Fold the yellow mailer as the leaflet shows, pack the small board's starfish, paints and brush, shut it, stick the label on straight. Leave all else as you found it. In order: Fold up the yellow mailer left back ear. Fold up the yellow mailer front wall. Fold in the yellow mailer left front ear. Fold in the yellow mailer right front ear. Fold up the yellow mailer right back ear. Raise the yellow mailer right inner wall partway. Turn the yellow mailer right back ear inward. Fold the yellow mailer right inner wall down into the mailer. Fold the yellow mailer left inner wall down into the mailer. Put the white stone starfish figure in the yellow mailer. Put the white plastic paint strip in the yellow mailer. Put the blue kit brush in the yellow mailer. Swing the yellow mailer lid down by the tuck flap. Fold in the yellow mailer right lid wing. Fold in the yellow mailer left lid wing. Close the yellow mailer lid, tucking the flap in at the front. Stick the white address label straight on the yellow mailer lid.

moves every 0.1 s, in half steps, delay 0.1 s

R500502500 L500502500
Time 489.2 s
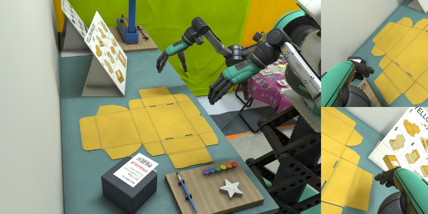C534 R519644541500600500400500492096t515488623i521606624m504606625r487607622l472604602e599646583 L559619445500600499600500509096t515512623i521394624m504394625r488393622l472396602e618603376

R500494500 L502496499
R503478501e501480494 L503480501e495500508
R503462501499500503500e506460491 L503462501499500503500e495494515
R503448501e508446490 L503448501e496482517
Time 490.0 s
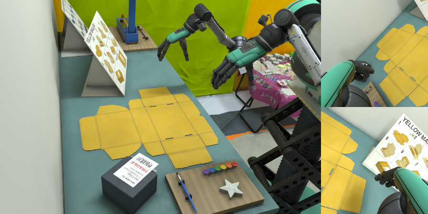C534 R519629541499600500400499493096t515488623i521606624m504606625r487607622l472604602e600634581 L560605445499600499600501509096t515512623i521394624m504394625r488393622l472396602e617599379

R500466500e506454491 L498464501e500476514
R500474500502500499500e509458492 L498472501500500500500e503480515
Re509472492 Le501494513
R500502500499500498500 L499502498501500497500
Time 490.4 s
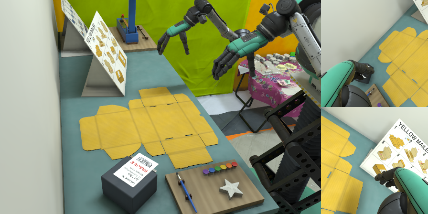C534 R519622541499600500400499492096t515488623i521606624m504606625r487607622l472604602e602625579 L559598445499600499600501509096t515512623i521394624m504394625r488393622l472396602e618595382

hold
R499502498500500500500 L497502499500500500500
hold
L503500501
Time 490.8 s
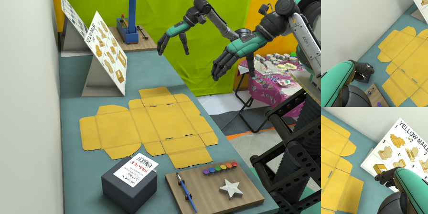C534 R519623541500600500400500492096t515488623i521606624m504606625r487607622l472604602e603624579 L559598445500600500600500509096t515512623i521394624m504394625r488393622l472396602e618595383

R501498502 B502495505
B508484515
B516470528
B523459538
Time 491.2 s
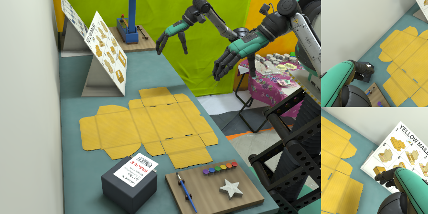C534 R516622539499600501401499490096t515488623i521606624m504606625r487607622l472604602e600624580 L559598445499600500599501512096t515512623i521394624m504394625r488393622l472396602e619595385

B526453545
B527452546
B524456542
B519465533
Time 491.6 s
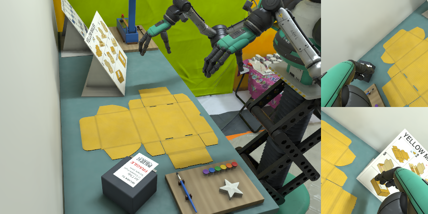C534 R497623540500600500403500477096t515488623i521606624m504606625r487607622l472604602e578624589 L552598452500600499597500524096t515512623i521394624m504394625r488393622l472396602e621595397

B511479521
hold
hold
hold
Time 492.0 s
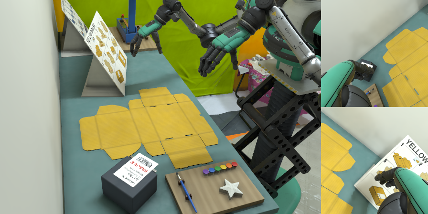C534 R490623538500600500404500472096t515488623i521606624m504606625r487607622l472604602e566624592 L549598453500600499596500529096t515512623i521394624m504394625r488393622l472396602e621595404

hold
hold
hold
hold
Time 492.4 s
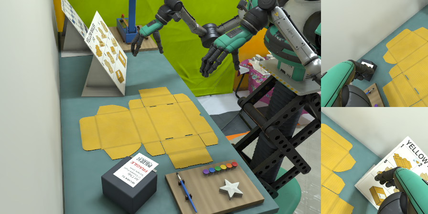C534 R491623538500600500404500472096t515488623i521606624m504606625r487607622l472604602e566624592 L550598453500600499596500529096t515512623i521394624m504394625r488393622l472396602e621595404

hold
hold
hold
hold
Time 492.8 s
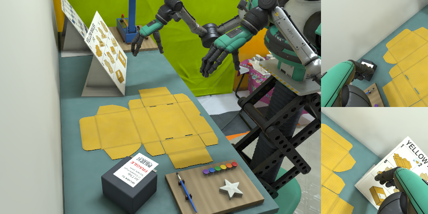C534 R491623538500600500404500472096t515488623i521606624m504606625r487607622l472604602e566624592 L550598452500600500596500529096t515512623i521394624m504394625r488393622l472396602e621595404

Li499500500m500504500
Li498500500m500524497r500516501l500505503
Li496500500m501551480r500544493l502529507
Li495500500m502555456r502562465l506558492
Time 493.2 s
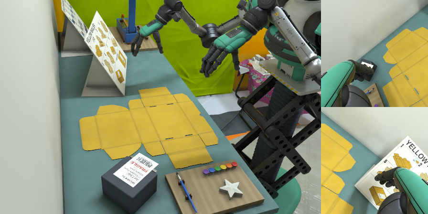C534 R491623538500600500404500472096t515488623i521606624m504606625r487607622l472604602e566624592 L550598452500600500596500529095t515512623i520394624m504409624r488402623l472399604e621595404

Lm502535456r503549448l507559463
Lm501513473r502521456l504534454
Lr501504480l501508465
Lm500501495l500500489
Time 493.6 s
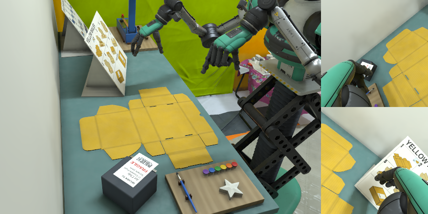C534 R491623538500600500404500472096t515488623i521606624m504606625r487607622l472604602e566624592 L550598452500600499596500529071t515512623i515396624m506456579r490460571l478462568e621595404

Lr500500496l501499495
Ri499500500m500496500
Ri497500500m500476497r500484501l500495502 Ll500500498
Ri496500500m501449480r500456492l502471507 Ll500500499
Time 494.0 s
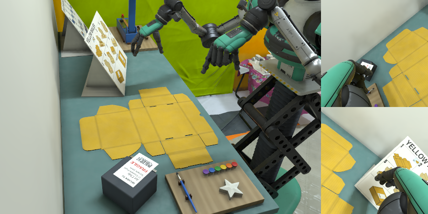C534 R491623538500600500404500472096t515488623i521606624m504604625r487606622l472604602e566624592 L550598452500600500596500529071t515512623i515396624m506456575r490460567l479461560e621595404

Ri495500500m502445456r502438465l506442491
Rm502465456r503452448l507441463
Rm501487473r503478457l505466455
Rl501493468
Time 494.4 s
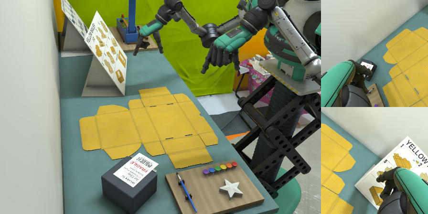C534 R491623538500600500404500472072t515488623i515605624m506545582r490541580l479540583e566624592 L550598452500600500596500529071t515512623i515396624m506456574r490460566l479461559e621595404

Rm500499495l500501487
Rr500500496l500500494
hold
hold
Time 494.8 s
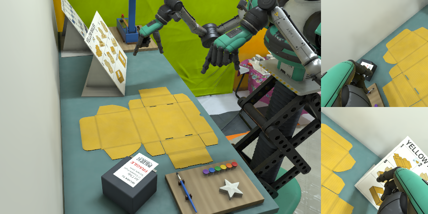C534 R491623538500600500404500472072t515488623i515605624m506544575r491540568l479539560e566624592 L550598452500600500596500529071t515512623i515396624m506456574r490460566l479461559e621595404

hold
hold
R507506488500486500500t500501500i500496501 L483522492498516501500t500499500i500501500
R513512475500470500500t500506502i500488502 L463540483496532505500t500494501i500507501
R515514469500464500500t500511501i500483497 L455550479496538505500t500488502i500511501
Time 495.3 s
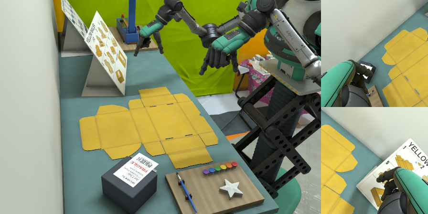C534 R492624536500600500406500466070t515489623i515603624m506544575r491540567l478539559e566624592 L548601451499600499598501522069t515511623i515399625m506456574r490460566l479461559e622596403

R515514469500464500500t500514501i500486495 L455550479496540505500t500486500i500509499
R517514470500464500500t500512498i500489488 L455550479496540505500t500487496
R518514472500462500500t500509494i500493489 L455548479495540508500t500489491i500506491
R518514472497462499500t500510487 L455548479495540508500t500488484i500510484
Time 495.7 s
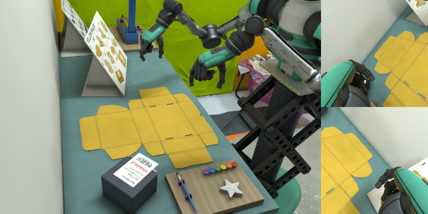C534 R495626529499600501419500442044t515504624i515583617m506544575r491540567l478539559e566625592 L538611447496600496600504493046t515495622i515411625m506456574r490460566l479461559e627599402

R517514470497464499500t500510485i500497495 L455550479497540507500t501489493i500509494r500500499
R514514470500464500500t501512497i501492497m500500499r500500498 L453550478496538505500t500487498i501514496m500500497r500500497l500500498
R515514471500464500500t499498502i500499497m500499500r499500500 L453550478495538508500t500499495i500501495m500501500r500500499l501500500
R515514471500464500500t500500497i500501499m500499500 L455550479495540508500t499498498i500503498m500500499
